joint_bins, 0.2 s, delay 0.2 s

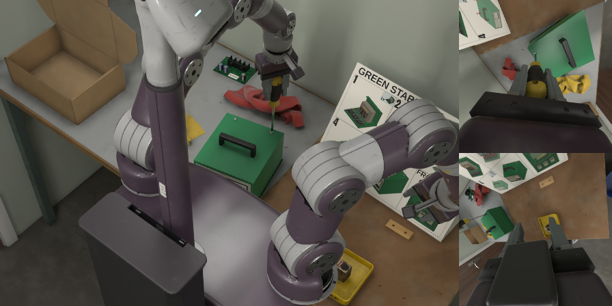R joints 27 8 58 85 53 38 -59, 428 -256 1099, 27 41 -87, -17 -87 -47, 54. L joints 2 35 27 77 0 41 57, 516 203 1096, 1 0 -100, -86 51 -1, 33. Torso joints 901. Base. Camera -529 -501 2313, 51 41 -76, 63 -78 0

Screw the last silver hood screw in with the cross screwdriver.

128 128 128 128 128 128 128 146 128 128 128 127 127 128 212 0 128 128 128 128
